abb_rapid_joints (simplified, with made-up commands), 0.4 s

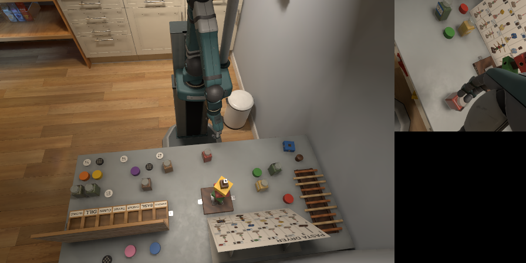R joints -9 -4 144 26 -15, 346 50 214, -35 -21 -91, 85 34 -41, 74, tips 15 2 124, 21 91 125, 4 91 125. Torso joints 696. Base. Camera 896 -115 1115, -50 9 -86, 11 99 3
MoveAbsJ [-8.7,-3.5,143.8,26.3,-14.9], v10, fine, tool0;
g_MoveTo 74.4;
Set_thumb [15.2,1.9,124.5];
Set_index [21.4,91.2,125.4];
Set_middle [4.3,91.4,125.3];
Set_torso [695.6];
Set_base [0.0,0.0,0.0];

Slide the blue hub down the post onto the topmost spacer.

MoveAbsJ [-24.4,2.8,142.7,15.0,-16.5], v300, fine, tool0;
g_MoveTo 74.1;
Set_thumb [15.3,2.7,124.5];
Set_index [21.4,91.1,125.3];
Set_middle [4.3,90.9,125.3];
